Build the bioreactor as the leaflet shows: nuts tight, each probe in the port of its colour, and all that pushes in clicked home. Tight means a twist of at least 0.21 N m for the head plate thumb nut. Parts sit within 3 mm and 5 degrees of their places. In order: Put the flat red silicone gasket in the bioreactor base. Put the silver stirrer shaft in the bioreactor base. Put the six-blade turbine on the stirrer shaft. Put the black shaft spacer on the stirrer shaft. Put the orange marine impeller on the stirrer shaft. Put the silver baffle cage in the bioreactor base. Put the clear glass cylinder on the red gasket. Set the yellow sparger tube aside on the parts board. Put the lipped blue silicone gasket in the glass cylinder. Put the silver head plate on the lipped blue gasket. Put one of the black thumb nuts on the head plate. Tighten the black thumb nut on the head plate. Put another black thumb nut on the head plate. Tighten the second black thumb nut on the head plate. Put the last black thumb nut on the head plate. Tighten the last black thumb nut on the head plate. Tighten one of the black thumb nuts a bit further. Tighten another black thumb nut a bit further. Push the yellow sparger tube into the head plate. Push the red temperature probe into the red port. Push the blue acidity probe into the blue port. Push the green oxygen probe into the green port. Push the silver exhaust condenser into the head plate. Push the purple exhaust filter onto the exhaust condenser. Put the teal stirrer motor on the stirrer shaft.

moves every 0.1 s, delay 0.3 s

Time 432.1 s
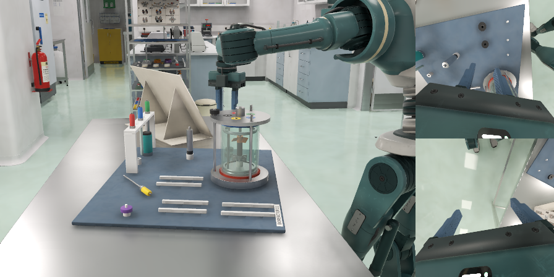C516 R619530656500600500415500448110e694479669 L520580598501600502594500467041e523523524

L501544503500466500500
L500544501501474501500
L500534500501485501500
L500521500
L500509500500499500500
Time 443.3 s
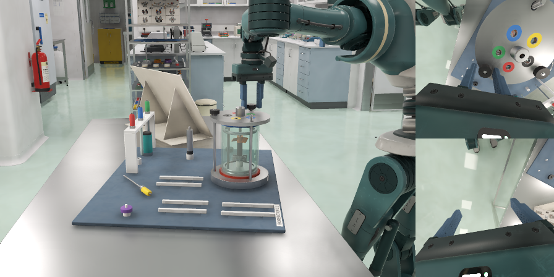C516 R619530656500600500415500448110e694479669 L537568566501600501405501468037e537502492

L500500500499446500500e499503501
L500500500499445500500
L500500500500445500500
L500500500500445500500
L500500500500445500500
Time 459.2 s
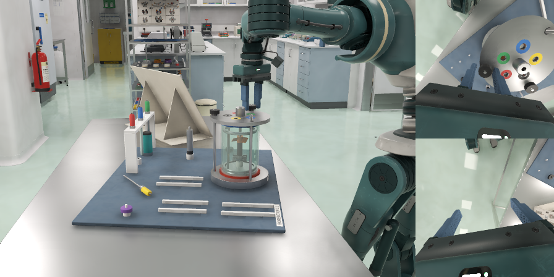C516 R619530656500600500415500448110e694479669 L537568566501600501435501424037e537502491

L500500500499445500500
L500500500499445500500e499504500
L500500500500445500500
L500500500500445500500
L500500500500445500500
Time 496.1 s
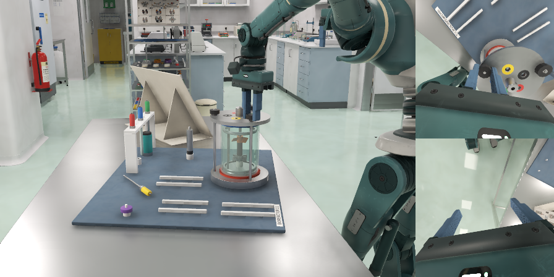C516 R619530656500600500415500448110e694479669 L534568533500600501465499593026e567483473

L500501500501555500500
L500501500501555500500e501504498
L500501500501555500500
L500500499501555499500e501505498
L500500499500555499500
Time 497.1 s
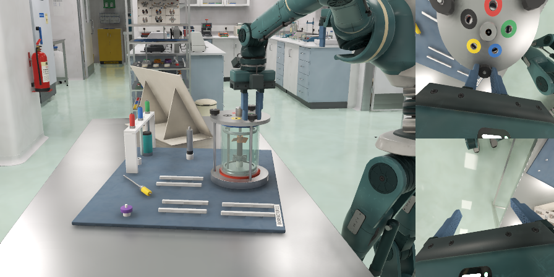C516 R619530656500600500415500448110e694479669 L534568533499600501600501500026e567486472

L500500499500555499500
L499500499500555499500
L499500500500555499500e499505498
L499500500500555500500
L499500500500555500500
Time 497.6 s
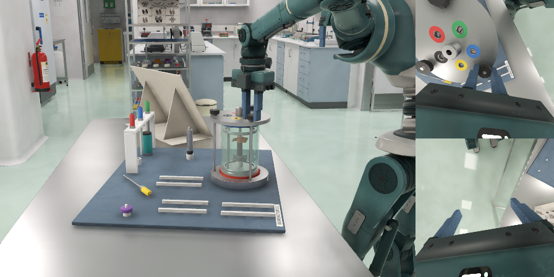C516 R619530656500600500415500448110e694479669 L534568533500600501553501415026e568488471

L499500500500555500500
L499500500500552500500e500503499
L499500500500539500500
L499500500500525499500
L499500500500512499500
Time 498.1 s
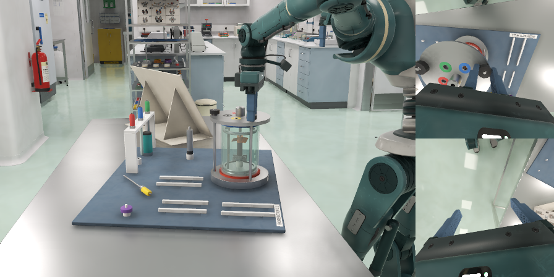C516 R619530656500600500415500448110e694479669 L534569533500600501457500410026e567489471

hold
L499500500501500500500
hold
hold
L499500500500500500515
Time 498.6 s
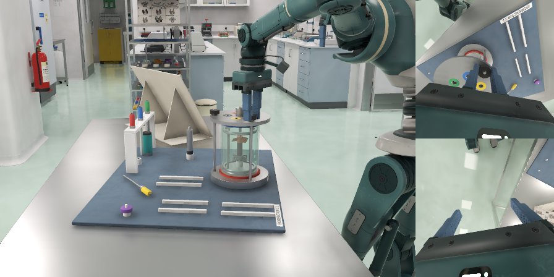C516 R619530656500600500415500448110e694479669 L534569533500600500430500428026e567490471

L499500500500500500511
hold
hold
L501500500500497500500
L500500500500490500500
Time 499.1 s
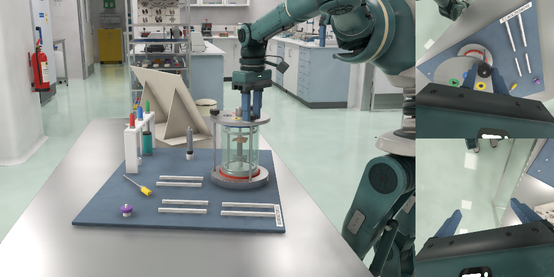C516 R619530656500600500415500448110e694479669 L533569533500600500430500429037e567490471

L500500500500481500500
L500500500500465500500e500500500
L500500500500452500500
L500500500500446500500e500500500
L500500500500445500500
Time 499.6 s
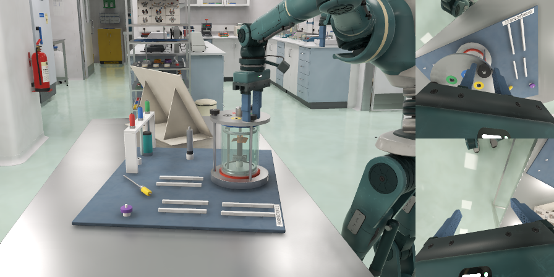C516 R619530656500600500415500448110e694479669 L534569533500600500447500415037e567489471

L500500500500445500500
L500500500500445500500e500498501
L500500500499445500500
L500500500499446500500
L500500500500446501500e501498501
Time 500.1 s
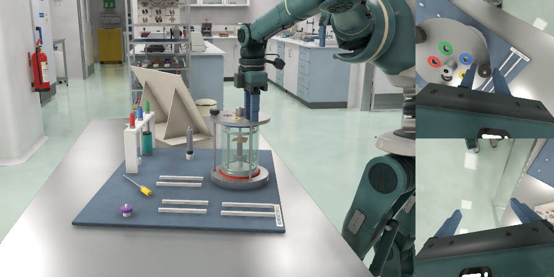C516 R619530656500600500415500448110e694479669 L534569533500600501542501409037e567488471

L500500500500445501500
L500500500500445500500
L500500500500445500500e500498501
L500500500499445500500
L500500500499445500500
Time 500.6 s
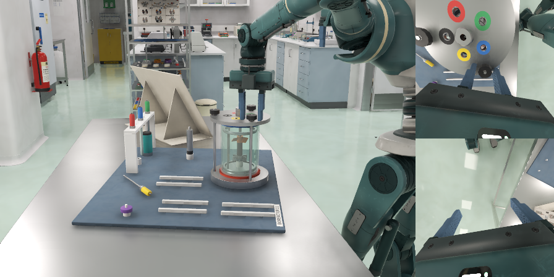C516 R619530656500600500415500448110e694479669 L534569533500600501599500487037e567486472

L500500500500445501500e500497502
L500500500500445501500
L500500500500445500500
L500500500500445500500e500498501
L500500500500445500500
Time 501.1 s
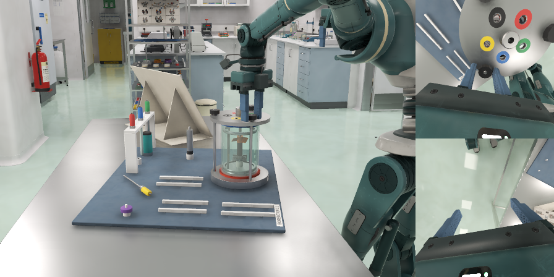C516 R619530656500600500415500448110e694479669 L534569533500600501555499584037e567485472

L501500500499446500500
L500500500499446500500e499496501
L500500500500445500500
L500500500500445500500
L500500500500445500500e500496502
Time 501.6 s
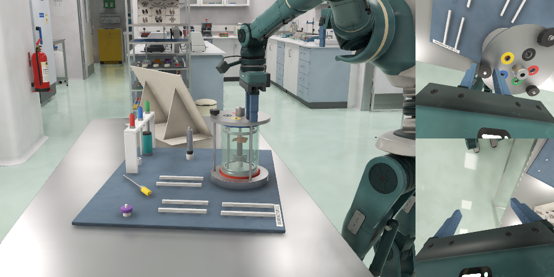C516 R619530656500600500415500448110e694479669 L534569533500600500468500595037e567483473

L500500500500445500500
L500500500499449500500
L500500500499461500500e498498502
L500500500500475500500
L500500500500488500500
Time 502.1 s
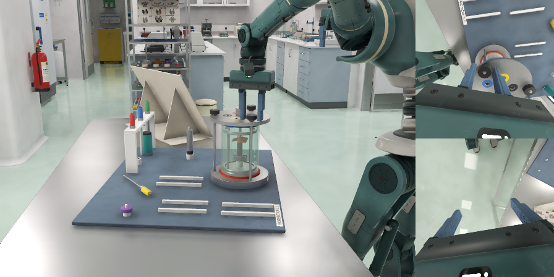C516 R619530656500600500415500448110e694479669 L534569533500600501403500523037e567480475

hold
hold
L500500500500500500463
hold
hold
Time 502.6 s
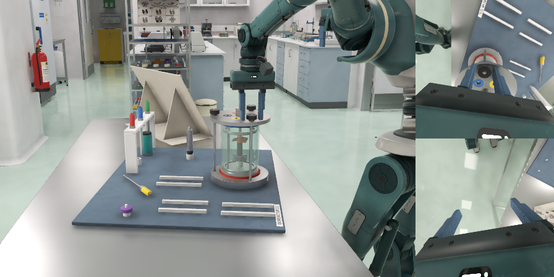C516 R619530656500600500415500448110e694479669 L534569533500600501400500491037e566480475

hold
hold
L500501500500506500500
L500501500500514500500
L500501500500527500500
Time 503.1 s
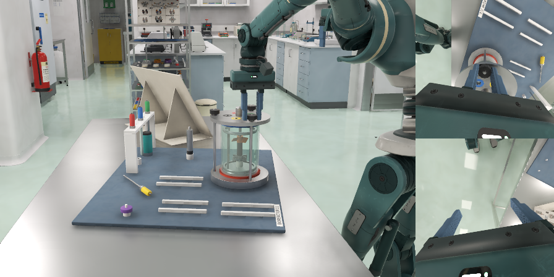C516 R619530656500600500415500448110e694479669 L534569533500600501400500491026e566480475

L500501500500543500500e501505497
L500501500501552500500
L500501500501555500500
L500501500500555500500e500505497
L500501500500555500500
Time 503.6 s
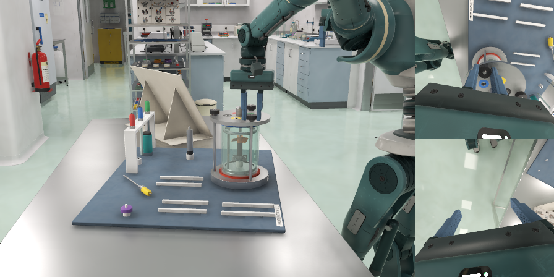C516 R619530656500600500415500448110e694479669 L534569533500600500408500539026e567481474

L500501500500555500500
L500501500501555500500e501505498
L500501500501555499500
L500501500500555499500
L500501500500555500500e501505497
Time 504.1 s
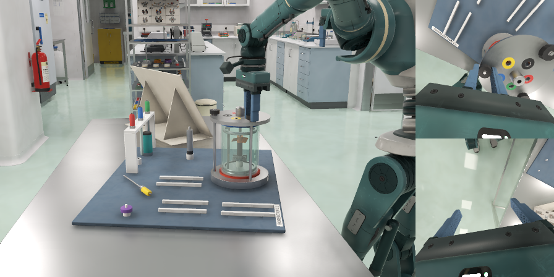C516 R619530656500600500415500448110e694479669 L534569533500600501494499600026e567483473

L500500500501555500500
L500500500501555500500
L500500500500555499500e500503498
L500500499500555499500
L500500500501555499500
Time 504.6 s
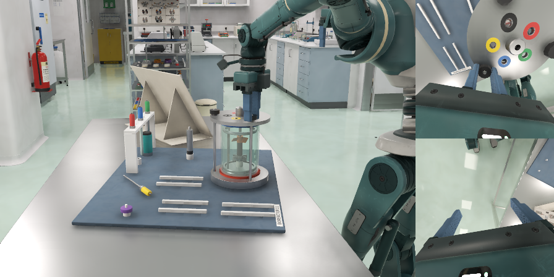C516 R619530656500600500415500448110e694479669 L534569533500600501582500557026e567485472

L500500500501555499500e501505497
L500500500500555500500
L500500499500555500500
L500500499500555500500e500503500
L500500500500555500500
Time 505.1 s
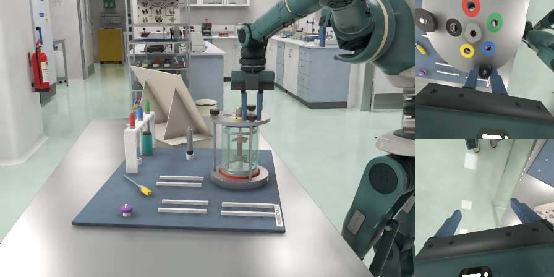C516 R619530656500600500415500448110e694479669 L534569533500600501595500470026e567487471

L499500500500555500500
L499500500500555499500e499503499
L499500500500555499500
L499500500500555500500e501505497
L499500500501555500500
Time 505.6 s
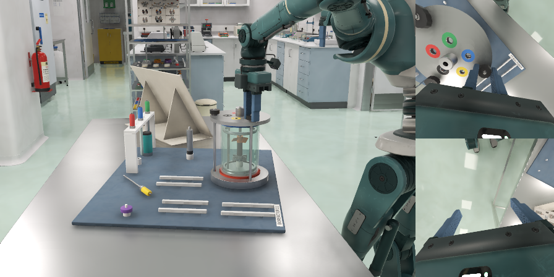C516 R619530656500600500415500448110e694479669 L534569533500600501515501401026e567488471

L499500500501546500500
L499500500501532500500
L500500500500518500500
L500500500500507500500
hold
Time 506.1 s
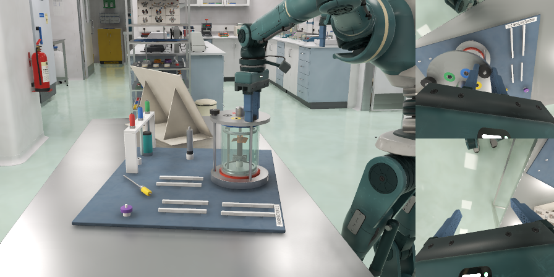C516 R619530656500600500415500448110e694479669 L534569533500600501438501422026e567490471

hold
L499500500500500500514
L499500500500500500510
L500500500
hold
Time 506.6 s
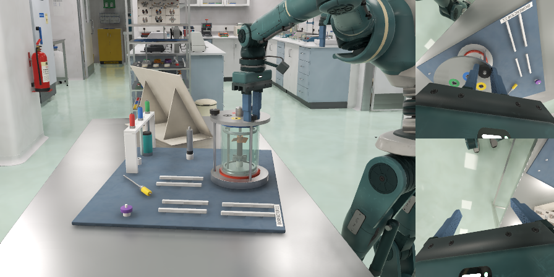C516 R619530656500600500415500448110e694479669 L534569533500600501430500429026e567489471

L500500500500498500500
L500500500500491500500
L500500500500480500500e500501500
L500500500500465500500
L500500500500452500500e500500500
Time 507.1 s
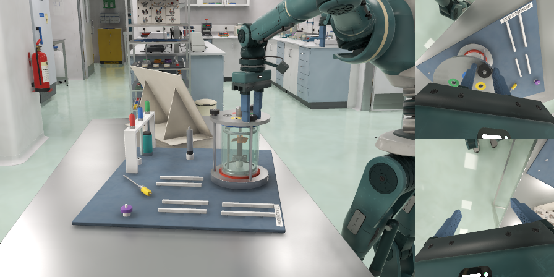C516 R619530656500600500415500448110e694479669 L534569533500600501434500425036e567489471

L500500500500446500500
L500501500500445500500
L500500500499445500500e499498501
L500500500499445500500
L500500500500445500500
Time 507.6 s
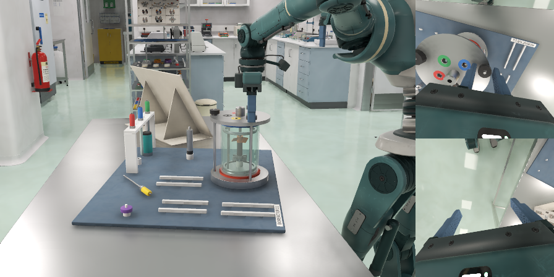C516 R619530656500600500415500448110e694479669 L534569533500600501522501402036e567488471

L500500499500445501500e501498501
L500500500500445501500
L501500500500446500500
L501500500500445500500e500499501
L500500500499445500500
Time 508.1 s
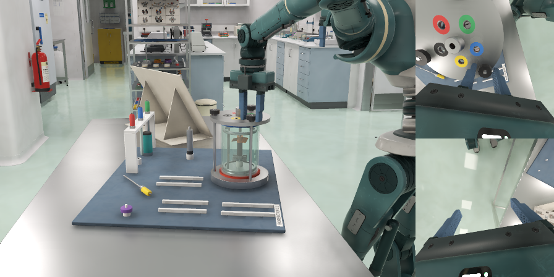C516 R619530656500600500415500448110e694479669 L533569533500600501591501458036e567487471

L500500500500445500500
L500500500500445500500e500497501
L500500500500445500500
L499500500499445500500
L499500500499445501500e499498502
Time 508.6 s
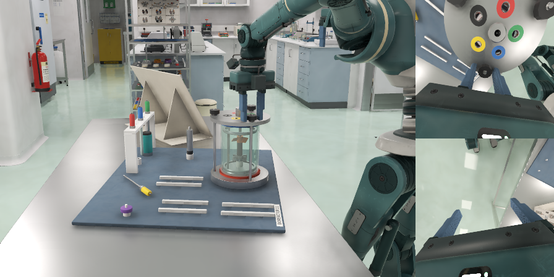C516 R619530656500600500415500448110e694479669 L534569533500600501584499555036e567486472

L500500500500445501500
L501500500500446500500
L500500500500446500500e499497502
L500500500500445500500
L500500500500445500500
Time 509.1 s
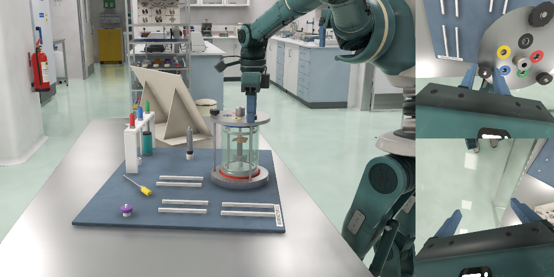C516 R619530656500600500415500448110e694479669 L534569533500600501498499600036e567484473

L500500500499445500500e498497502
L500500500499445500500
L500500500500445500500
L500500500500448500500
L500500500500461500500e500499501
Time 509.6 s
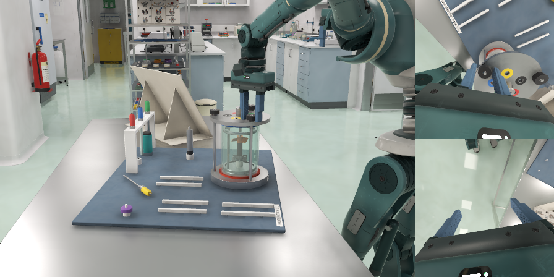C516 R619530656500600500415500448110e694479669 L534569533500600501409500542036e566482474

L500500500500475500500
L500500500500488500500
hold
hold
L500500500500501500464
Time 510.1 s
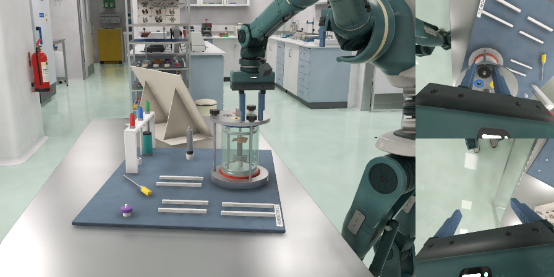C516 R619530656500600500415500448110e694479669 L534569533500600501400500491036e567480475

hold
L500500500500500500500
hold
hold
hold
L500500500500502500500
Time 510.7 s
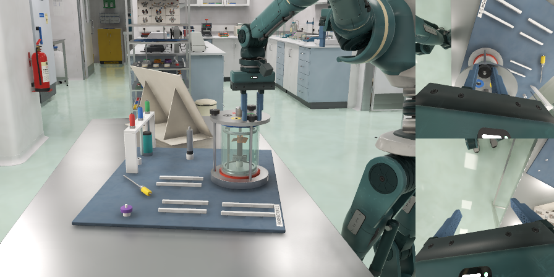C516 R619530656500600500415500448110e694479669 L534569533500600501400500492027e567480475

L500500500500509500500
L500500500500519500500
L500500500500534500500
L500500500500546500500e500505497
L500500500500551500500
L500500500500551500500
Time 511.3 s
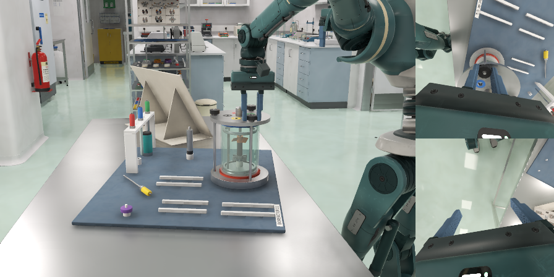C516 R619530656500600500415500448110e694479669 L534569533500600501401500512027e566481475

L500500500501552500500e501505499
L500500500501552500500
L500500500500552500500e501506497
L500500500500549500500
L500500500500537500500
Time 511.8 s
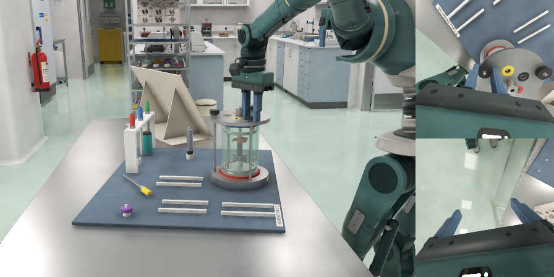C516 R619530656500600500415500448110e694479669 L534569533500600501451499587027e567483473

L500500500500525500500
L500500500500520499500
L500500500500519499500
L500500500501519500500
L500500500501519500500e502504497
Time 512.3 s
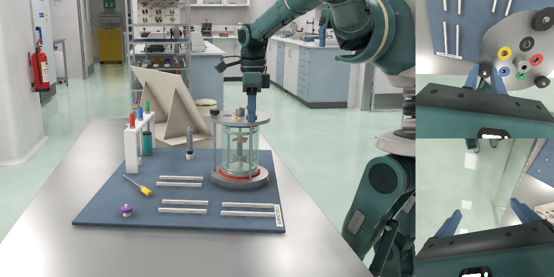C516 R619530656500600500415500448110e694479669 L534569533500600500522500598027e566484473

L500500499500519500500
L500500499500518500500
L500500499500518500500
L500500499500519500500
L500500499500519500500
